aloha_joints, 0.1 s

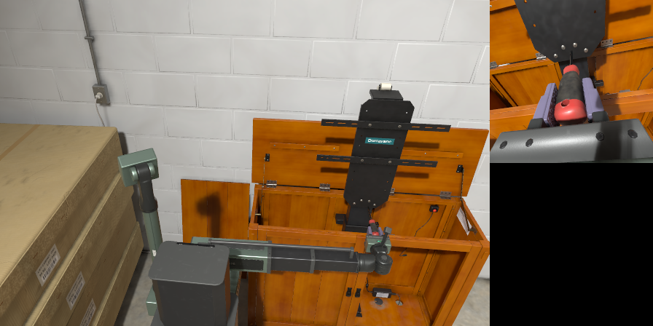R joints 88 151 151 90 -88 90, 258 -700 947, 100 1 -1, 1 -100 0, 33. Torso joints 478. Base. Camera -987 -273 2097, 83 10 -55, 12 -99 0
[1.535, 0.151, 0.151, 1.565, -1.541, 1.572, 0.35, 0.478, 0.000, 0.000, 0.000]

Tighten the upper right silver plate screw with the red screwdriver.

[1.523, 0.156, 0.156, 1.567, -1.524, 1.572, 0.24, 0.478, 0.000, 0.000, 0.000]
